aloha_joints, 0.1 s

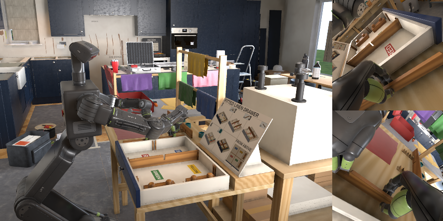R joints 66 7 -62 55 84 -69 -49, 560 47 47, 0 0 -100, 7 100 0, 16, tips 15 25 124, 24 56 125, 6 56 125, -10 40 66, -21 39 59. L joints 55 39 -65 106 86 -68 -37, 400 58 47, 0 0 -100, 7 100 0, 6, tips 15 -33 125, 24 -55 126, 6 -55 126, -10 -41 66, -21 -39 60. Torso joints 372. Base. Camera -115 -1511 717, 36 89 -28, 93 -37 0
[0.960, 0.674, -1.140, 1.848, 1.504, -1.178, -0.651, 0.07, 0.015, -0.033, 0.125, 0.024, -0.055, 0.126, 0.006, -0.055, 0.126, -0.010, -0.041, 0.066, -0.021, -0.039, 0.060, 1.151, 0.114, -1.086, 0.952, 1.459, -1.199, -0.859, 0.17, 0.015, 0.025, 0.124, 0.024, 0.056, 0.125, 0.006, 0.056, 0.125, -0.010, 0.040, 0.066, -0.021, 0.039, 0.059, 0.372, 0.000, 0.000, 0.000]

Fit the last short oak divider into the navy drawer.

[0.960, 0.674, -1.140, 1.848, 1.503, -1.178, -0.651, 0.00, 0.017, -0.056, 0.117, 0.022, -0.043, 0.121, 0.006, -0.048, 0.121, -0.010, -0.041, 0.064, -0.021, -0.039, 0.058, 1.151, 0.114, -1.086, 0.952, 1.459, -1.199, -0.859, 0.13, 0.015, 0.025, 0.124, 0.024, 0.054, 0.125, 0.006, 0.051, 0.125, -0.010, 0.040, 0.066, -0.021, 0.039, 0.060, 0.372, 0.000, 0.000, 0.000]
